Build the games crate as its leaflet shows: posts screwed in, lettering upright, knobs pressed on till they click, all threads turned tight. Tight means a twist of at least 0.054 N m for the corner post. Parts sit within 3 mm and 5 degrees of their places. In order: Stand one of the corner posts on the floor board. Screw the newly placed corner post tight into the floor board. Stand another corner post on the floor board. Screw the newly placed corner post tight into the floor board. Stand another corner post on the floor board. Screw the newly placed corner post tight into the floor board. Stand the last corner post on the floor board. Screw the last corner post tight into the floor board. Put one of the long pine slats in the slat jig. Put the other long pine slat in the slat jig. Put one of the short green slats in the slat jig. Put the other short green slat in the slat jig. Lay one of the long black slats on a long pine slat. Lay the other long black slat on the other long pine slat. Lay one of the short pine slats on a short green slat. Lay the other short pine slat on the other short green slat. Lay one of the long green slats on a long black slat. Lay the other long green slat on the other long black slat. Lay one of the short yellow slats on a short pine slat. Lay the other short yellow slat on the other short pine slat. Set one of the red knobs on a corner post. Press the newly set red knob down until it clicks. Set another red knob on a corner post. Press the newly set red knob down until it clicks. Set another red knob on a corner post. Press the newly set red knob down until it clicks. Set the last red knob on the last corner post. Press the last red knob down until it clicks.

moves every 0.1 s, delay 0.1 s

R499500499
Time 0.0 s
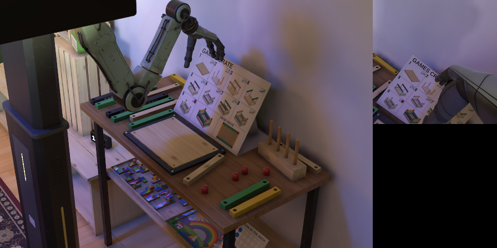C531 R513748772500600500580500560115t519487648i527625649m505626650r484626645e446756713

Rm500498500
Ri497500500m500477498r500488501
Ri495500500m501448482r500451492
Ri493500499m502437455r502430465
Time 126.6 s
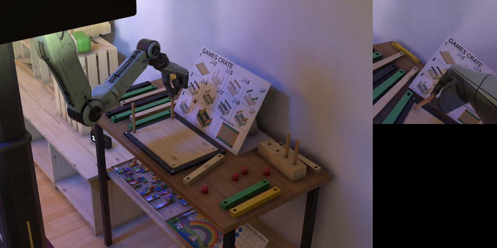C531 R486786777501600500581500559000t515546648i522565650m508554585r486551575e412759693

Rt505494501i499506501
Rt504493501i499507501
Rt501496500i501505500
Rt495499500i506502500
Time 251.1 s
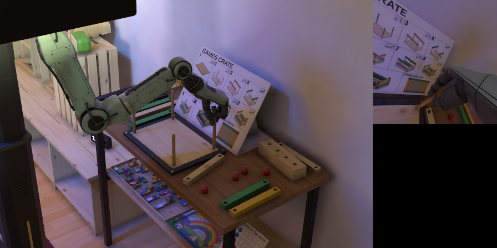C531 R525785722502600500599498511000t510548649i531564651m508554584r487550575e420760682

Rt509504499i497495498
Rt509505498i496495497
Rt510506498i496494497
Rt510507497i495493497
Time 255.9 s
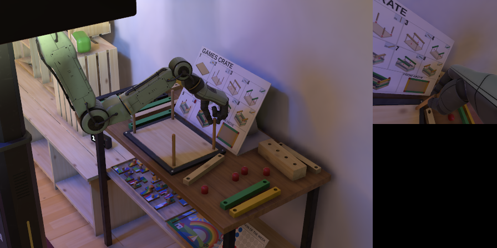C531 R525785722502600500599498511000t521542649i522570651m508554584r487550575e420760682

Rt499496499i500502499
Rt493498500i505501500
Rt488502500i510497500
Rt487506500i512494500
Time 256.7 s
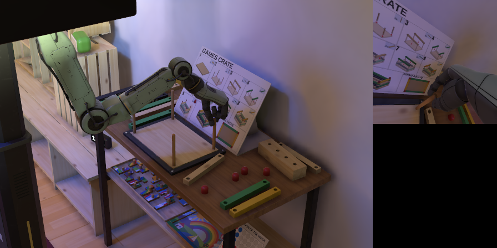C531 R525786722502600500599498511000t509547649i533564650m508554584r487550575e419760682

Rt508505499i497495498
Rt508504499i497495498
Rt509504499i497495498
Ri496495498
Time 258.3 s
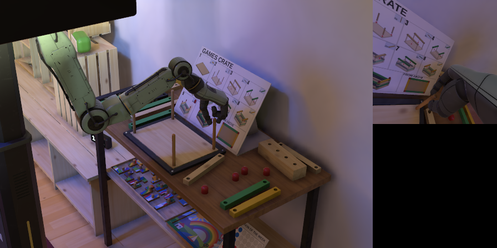C531 R525786722502600500599498511004t515539649i528572651m508554584r487550575e419760682

Rt496508500i503493499
Rt503508500i497492499
Rt508509499i495491498
Rt509505500i496494499
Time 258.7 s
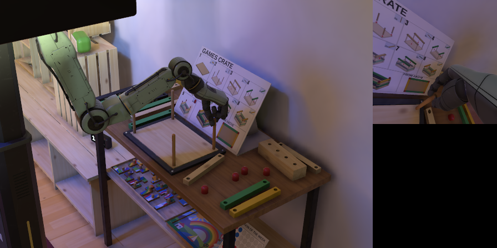C531 R525785722502600500599498511000t510548649i532564650m508554584r487550575e419760682

Rt508504499
Rt508504499i497495498
Rt508505498i496495497
Rt509506498i496495497
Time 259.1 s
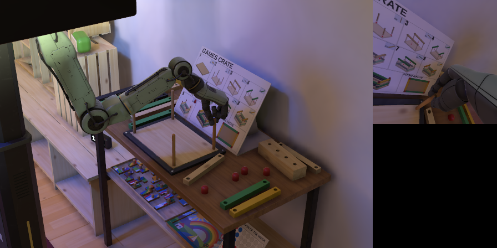C531 R525785722502600500599498511000t512546649i530565651m508554584r487550575e420760682

Rt510506498i496494497
Rt510507497i496493497
Rt509508497i496492497
Rt508509497
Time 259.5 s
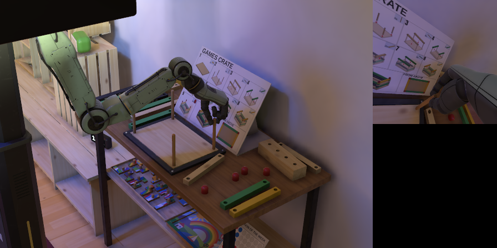C531 R525786722502600500599498511000t518544649i524569651m508554584r487550575e419760682

Rt504500500i499499500
Rt503497500i500502500
Rt502496500i500503500
Rt498496499i501502499
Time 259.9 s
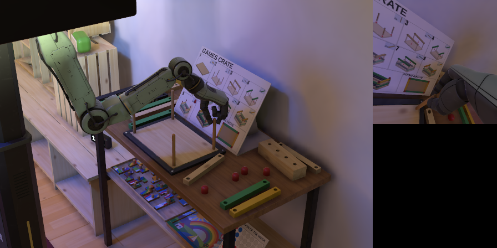C531 R525785722502600500599498511002t523541649i521571651m508554584r487550575e419760682

Rt492499500i506500500
Rt487503500i511497500
Rt487507500i511494500
Rt493508499i506493499
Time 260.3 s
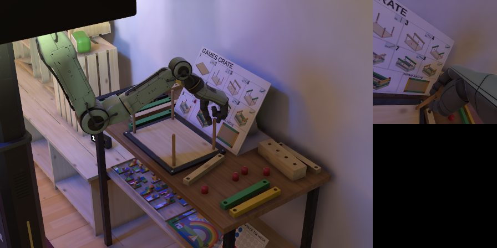C531 R525785722502600500599498511002t512541649i530571651m508554584r487550575e419760682

Rt501508500i500493499
Rt507508499i496491498
Rt508508499i495491498
Rt508504500i496495499
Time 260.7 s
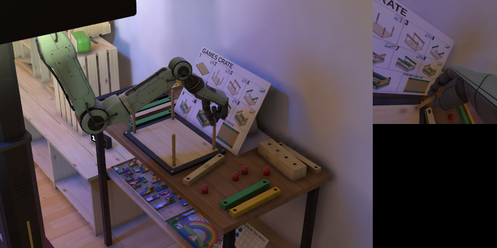C531 R525785722502600500599498511000t510548648i532563650m508554584r487550575e419760682

Rt508504499
Rt509504499i497495498
Rt509505498i496495497
Rt510506498i496495497
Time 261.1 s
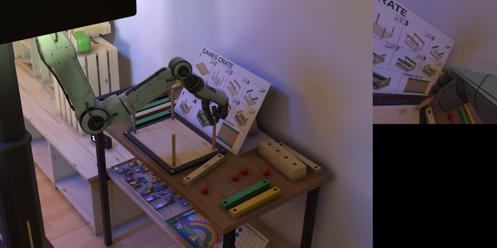C531 R525785722502600500599498511000t512546649i529565651m508554584r487550575e420760682

Rt510507498i495494497
Rt510508497i496492497
hold
Rt507509497
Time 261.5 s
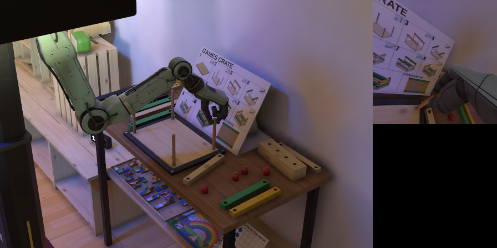C531 R525786722502600500599498511000t519543649i522569651m508554584r487550575e420760682

Rt503498500i500501500
Rt501495500i499504500
Rt499496500
Rt494498500i504501500
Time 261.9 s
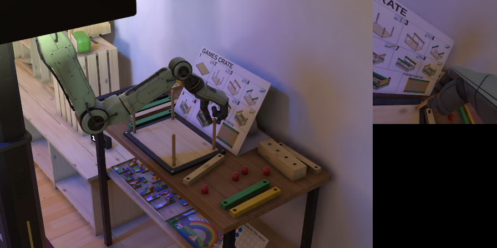C531 R525786722502600500599498511003t523540649i521572651m508554584r487550575e419760682

Rt489502500i510498500
Rt487506500i512495500
Rt491507500i508493499
Rt498507500i502493499
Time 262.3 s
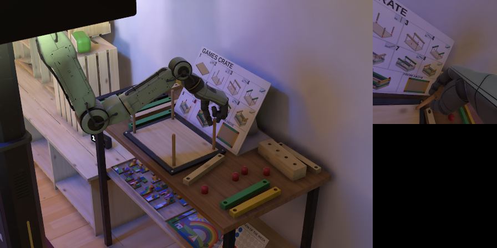C531 R525786722502600500599498511000t510542649i532569651m508554584r487550575e419760682

Rt505508499i497492498
Rt508509499i495491498
Rt508505499i496494498
Ri497495498
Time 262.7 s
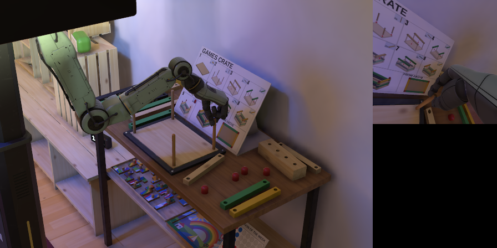C531 R525785722502600500599498511000t510548649i531564651m508554584r487550575e419760682

R500502500t508504499i497495498
Rt509505499i496495498
Rt510505498
Rt510506497i496494497
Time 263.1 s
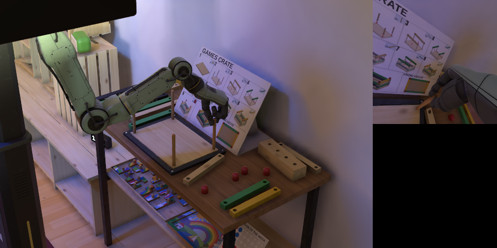C531 R525786722502600500599498511000t512545649i528566651m508554584r487550575e419760682

Rt510508497i496493497
Rt508509497
Rt506509497
Rt503499500i499500500
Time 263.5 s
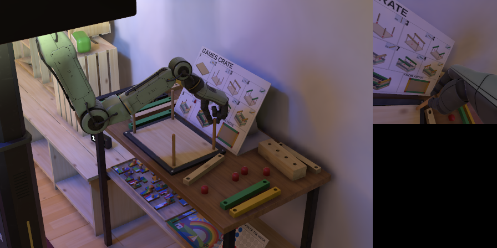C531 R525786722502600500599498511000t521544649i523569651m508554584r487550575e419760682

Rt502496500i499503500
Rt501495500i499504500
Rt497497500i502502499
Rt490500500i507500500
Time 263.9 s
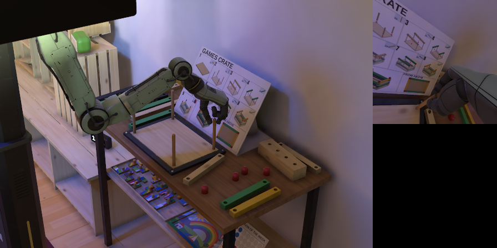C531 R525786722502600500599498511004t523539649i521572651m508554584r487550575e419760682

Rt486504500i511496500
Rt488507500i511494500
Rt495507499i505493499
Rt503508499i499492498
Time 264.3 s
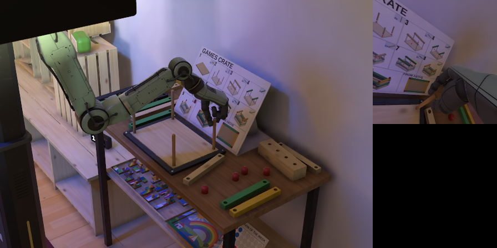C531 R525786722502600500599498511000t508544649i534568651m508554584r487550575e419760682

Rt508509499i495491498
Rt508506500i495494499
Rt507505500
Rt508504499i497495498
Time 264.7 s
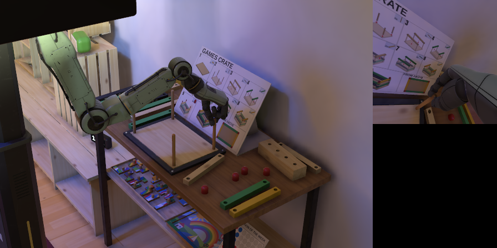C531 R525786722502600500599498511000t511548649i531564651m508554584r487550575e419760682

Rt509505498i497495497
Rt510505498i496495497
Ri496495497
Rt510507497i496493497
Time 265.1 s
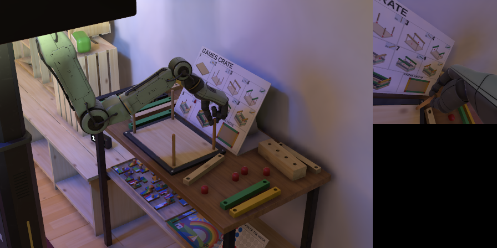C531 R525786722502600500599498511000t514545649i527567651m508554584r487550575e419760682

Rt509508497i496492497
hold
Rt503500500i498500500
Rt502497500i500502500
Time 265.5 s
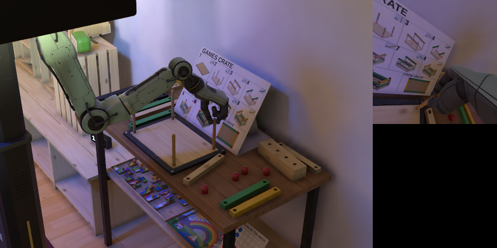C531 R525786722502600500599498511000t522543649i521569651m508554584r487550575e419760682

Rt501495500i500504500
Rt499496500
Rt493499500i505501500
Rt488503500i510497500
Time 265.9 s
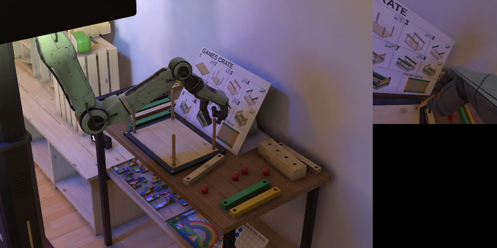C531 R525786722502600500599498511005t522539649i522573651m508554584r487550575e419760682

Rt487507500i512494500
Rt492507499i507493499
Rt500508499i501493499
Rt506508499i496491498
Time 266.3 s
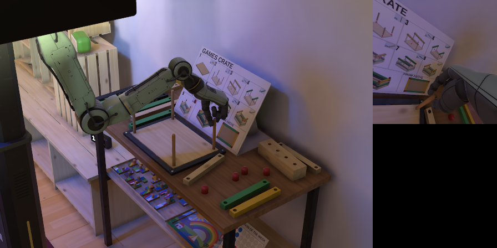C531 R525786722502600500599498511000t508545648i534566651m508554584r487550575e419760682

Rt508508499i495491498
Rt507505500i496495499
Rt508504499
Ri497495498
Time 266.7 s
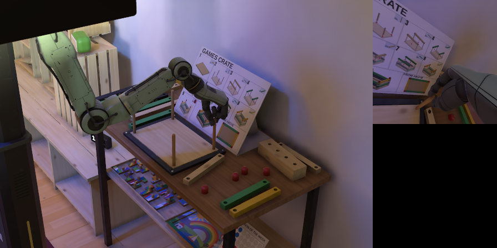C531 R525786722502600500599498511000t511547649i530564651m508554584r487550575e419760682

Rt509505498i496495497
Rt510506498i496495497
Rt510506498i496494497
Rt510507497i496492497
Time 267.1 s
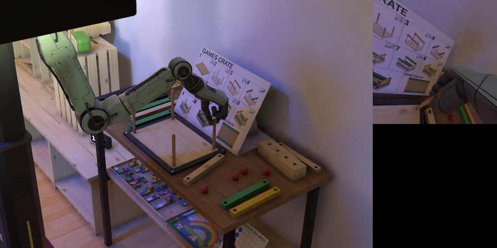C531 R525786722502600500599498511000t515545649i526567651m508554584r487550575e419760682

Rt508508497
Rt507509497
Rt502499500i499501500
Rt501496500i499504500
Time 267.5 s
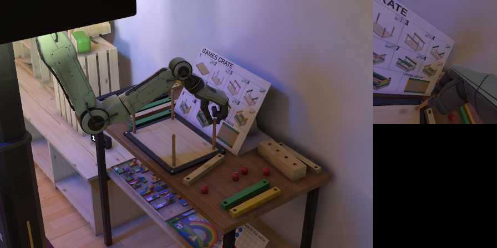C531 R525786722502600500599498511000t522543648i522569651m508554584r487550575e419760682

Rt500495500
Rt495497500i503502499
Rt490501500i509499500
Rt487505500i512495500
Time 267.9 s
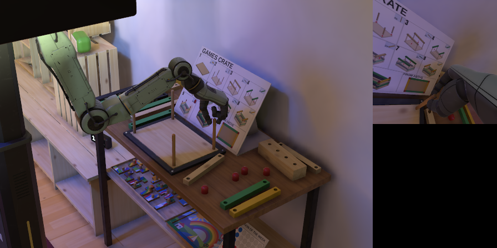C531 R525786722502600500599498511005t520539649i523572651m508554584r487550575e419760682

Rt489507500i510494500
Rt496507500i503493499
Rt504508499i498492498
Rt508509499i495491498
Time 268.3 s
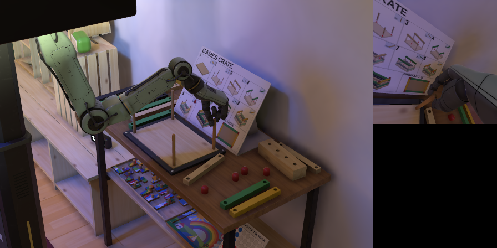C531 R525786722502600500599498511000t508546649i534565650m508554584r487550575e419760682

Rt509505500i496494499
hold
Rt508504499i497495498
Rt508505498i496495497
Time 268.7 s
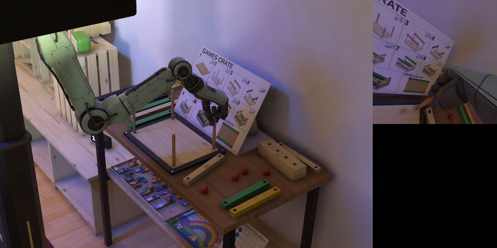C531 R525785722502600500599498511000t512547649i531564651m508554584r487550575e419760682

Rt509505498i495495497
Rt509506497i495494497
Rt510507497i496493497
Rt509508497i497492497
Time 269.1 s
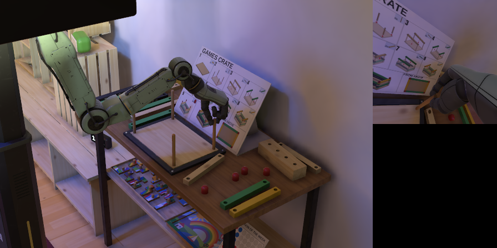C531 R525786722502600500599498511000t516544649i525568651m508554584r487550575e419760682

Rt508509497
Rt504500500i499500500
Rt502497500i499502500
Rt501496500i500504500
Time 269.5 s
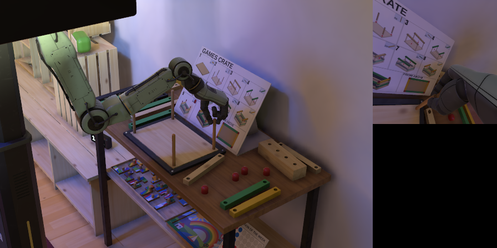C531 R525786722502600500599498511000t522542649i521570651m508554584r487550575e419760682

Rt498496500i502502500
Rt492499500i506500500
Rt488503500i511496500
Rt488507500i511494500
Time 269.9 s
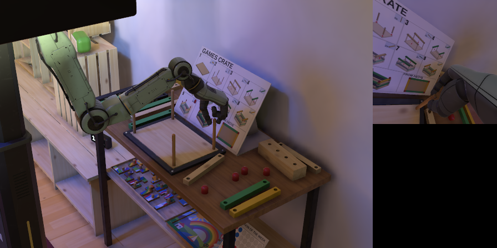C531 R525786722502600500599498511004t517539649i526572651m508554584r487550575e419760682

Rt493507500i506493499
Rt501508499i500493498
Rt506509499i495491498
Rt508508499i495492498
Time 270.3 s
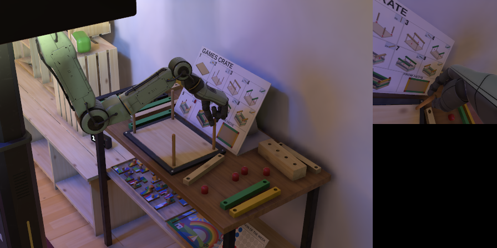C531 R525786722502600500599498511000t510547648i533564650m508554584r487550575e419760682

Rt508505500i497495499
Rt508504499i497496498
Rt509505499i497495498
Rt509505498i496495497
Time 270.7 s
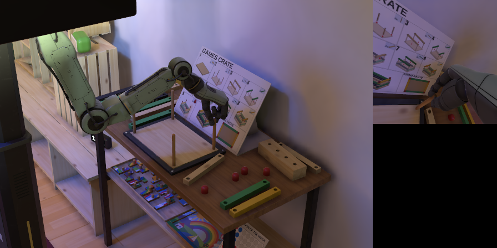C531 R525786722502600500599498511000t512547649i530565651m508554584r487550575e419760682

R500502500t510506497i496494497
Rt510507497i495494497
Rt509508497
Rt508509497
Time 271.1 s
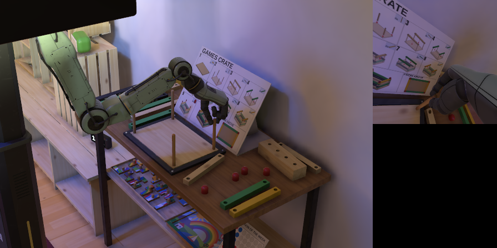C531 R525786722502600500599498511000t518544649i524568651m508554584r487550575e419760682

hold
Rt502498500i498501500
Rt501495500i498504500
Rt499495500
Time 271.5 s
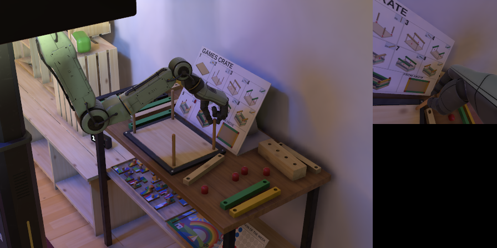C531 R525786722502600500599498511001t523542649i521570651m508554584r487550575e419760682

Rt494497500i504502500
Rt489502500i510498500
Rt487506500i512495500
Rt491508500i508493500
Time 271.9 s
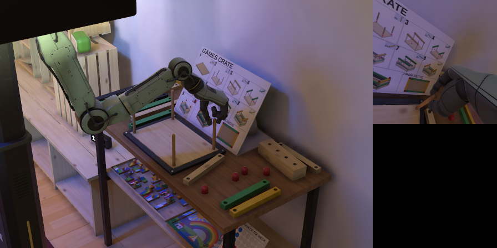C531 R525786722502600500599498511003t514540649i529572651m508554584r487550575e419760682

Rt498508500i502493499
Rt505508499i497491498
Rt508508499i495491498
Rt508505499i496495498
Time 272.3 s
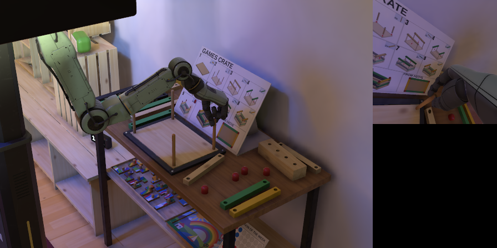C531 R525786722502600500599498511000t510548649i532563650m508554584r487550575e419760682

Ri497495498
Rt508505499i497495498
Rt509505499i496495498
Rt510505498i496495497
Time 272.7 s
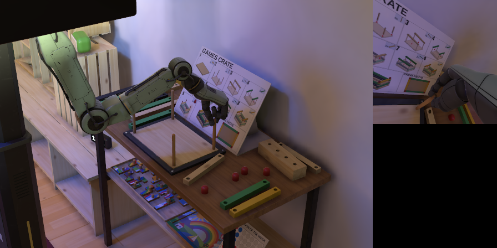C531 R525786722502600500599498511000t511547649i529565651m508554584r487550575e419760682

Rt511506498i496494497
Rt510507497i496492497
R500501499t509508497
Rt507509497
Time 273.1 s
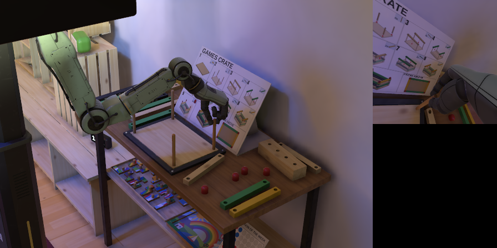C531 R525786722502600500599498511000t519543649i523569651m508554584r487550575e419760682

Rt502499500i499500500
Rt501496500i500503500
Rt500495500i500504500
Rt496497499i502502499
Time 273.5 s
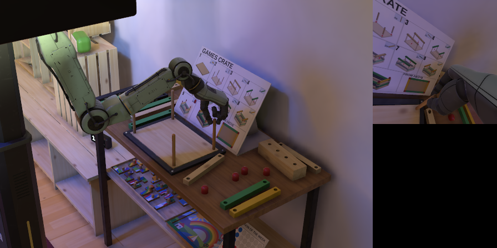C531 R525786722502600500599498511002t523541649i521571651m508554584r487550575e419760682

Rt491500500i507500500
Rt487505500i511496500
Rt488507500i510494500
Rt495507500i505493499
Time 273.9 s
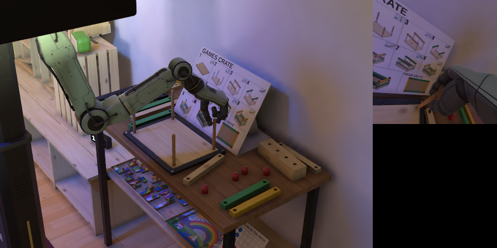C531 R525786721502600500599498511001t511541649i531570651m508554584r487550575e419760682

Rt503508499i499492498
Rt507509499i495491498
Rt508505500
Ri497495499
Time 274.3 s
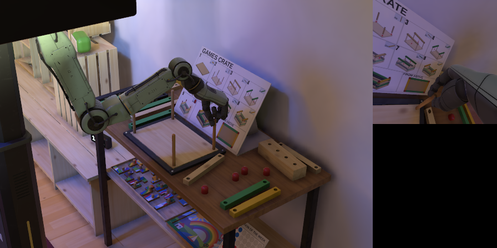C531 R525786722502600500599498511000t510548649i531564651m508554584r487550575e419760682

Rt508505499i497495498
Rt509505498i497495497
Rt510505498i496495497
Rt510506498i495494497
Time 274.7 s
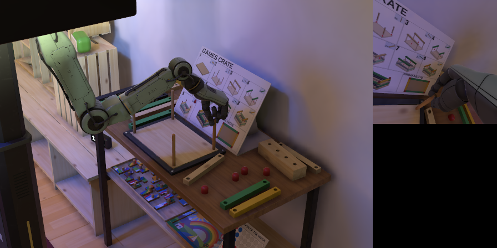C531 R525786722502600500599498511000t512546649i529565651m508554584r487550575e419760682

Rt510507498
Rt509508497i496493497
Rt508509497
Rt503499499i498501500
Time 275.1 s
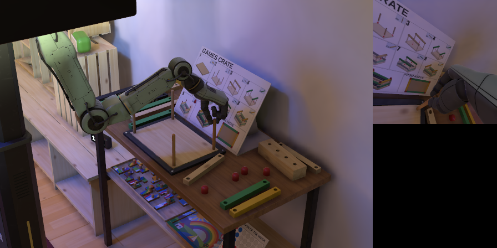C531 R525786723502600500599498511000t521545649i523567650m508554584r487550575e419760682

Rt500495500i499503500
Rt499493500i499506500
Rt497495500i500503500
Rt493498500i505501500
